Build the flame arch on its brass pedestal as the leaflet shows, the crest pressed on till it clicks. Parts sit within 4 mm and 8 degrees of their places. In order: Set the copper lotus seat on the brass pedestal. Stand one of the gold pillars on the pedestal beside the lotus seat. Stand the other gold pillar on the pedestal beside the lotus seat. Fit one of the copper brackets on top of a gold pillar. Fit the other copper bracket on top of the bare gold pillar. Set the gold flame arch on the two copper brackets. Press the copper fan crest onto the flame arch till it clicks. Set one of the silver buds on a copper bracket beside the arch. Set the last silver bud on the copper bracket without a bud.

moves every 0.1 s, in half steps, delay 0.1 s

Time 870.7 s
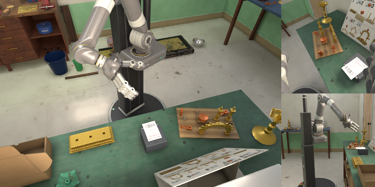C546 R495650420587548487473522406152t500408676i530590678m500590678r470590678e479564500

hold
Ri500503499r500503499
Ri500513494r500513494
Ri500520490r500520490
Ri500528483r500528483
Ri500521485r500521485
Ri500511491r500511491
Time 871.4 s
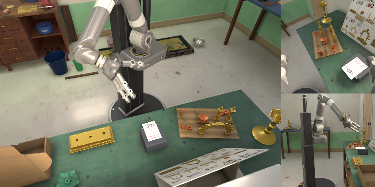C546 R495650420587548487473522406152t500407676i530616665m500590678r470616665e479564500

Ri500505496r500505496
hold
Rt500501500i500507494m500499500r500507494
R510508497502500503500t500509500m500491500
R524522492506500508500t500512500m500488500
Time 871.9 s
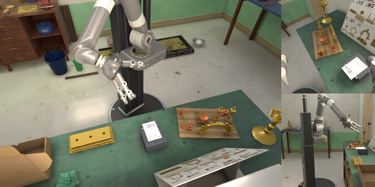C546 R495650420586549487473523406152t500408676i530623659m500589678r470623659e479564500

R540538487508500511500t500511499m500489499
R551548485510500517500t500509499m500490499
R560556480511502522500t500507500m500489500
R569562479511504524500t500507500m500488500
R575566480511508524500t500507500m500488500
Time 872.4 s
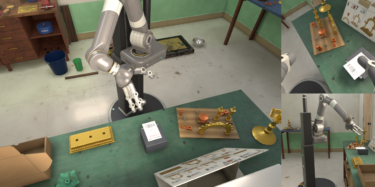C546 R509663415578562492469527409123t500424676i530625657m500570678r470625657e483565497

R579566482509510526500t500507500m500488500
R580562483506512528500t500508500m500488500
R580560483503514528500t500508500m500488500
R579558486499518526500t500509500m500488500
R579554489497520522500t500509499m500495500
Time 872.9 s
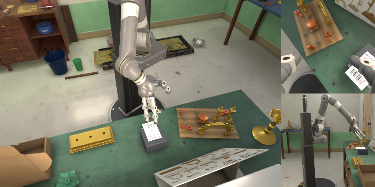C546 R530682410561579491454526415094t500434676i530625657m500551678r470625657e492565493

R578550494494520519500t500510499m500495500
R576548498491520519500t500510500
R573544501490520517500t500510500
R571538505490520513500t500510500
R569534509487522510500i500498501m500487498r500499501
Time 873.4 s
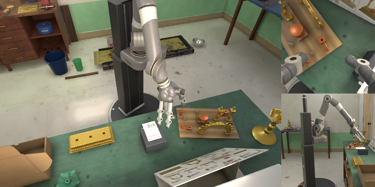C546 R551696408544587477436512424075t500448676i530625657m500545678r470625657e502565491

R568534512484522509500t500503500i500500499m500499500r500500499
R569530516483520507500t500507499i500499500m500492499r500499501
R568526522481520504500t500501500i500502498m500506501r500501498
R565524527478520501500r500504497e503512473
R561518529479520498500e510516470
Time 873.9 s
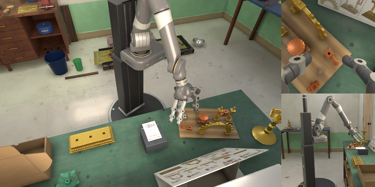C546 R569705412532585457422498438063t500455675i530624657m500540678r470622659e511567489

R565508531478516494500r500503497
R560506538478514491500r500501499
R553504538478512491500
R547502533480508490500
R539504529484506489500
